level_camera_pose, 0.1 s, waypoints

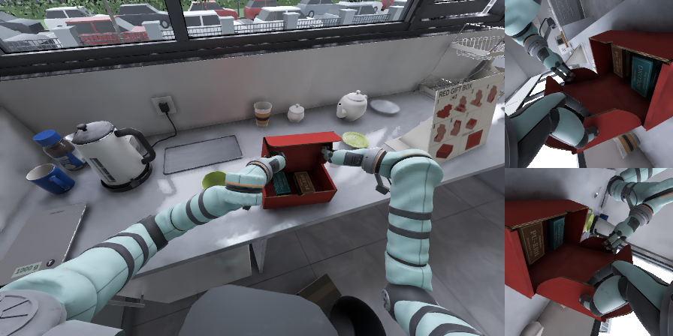R 235 361 387, -3 44 90, -100 -6 -1, 0, tips 12 33 102, 17 45 103, 4 48 103. L 42 361 366, -18 44 88, -97 6 -23, 0, tips 13 -33 102, 17 -45 103, 3 -46 103. Base. Head 8 42. Camera 1383, -1 75 66, 100 2 0
R559590347497544590400494499000t500500500i500500500m500500500 L511590341482544588403506477000t500500500i500500500m500500500 B500500500 E500500

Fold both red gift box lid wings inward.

R560596341492535593400494494000t502510497i500493499m500497500 L511596336486534593402506483001t501491497i499506498m500502500 E499500
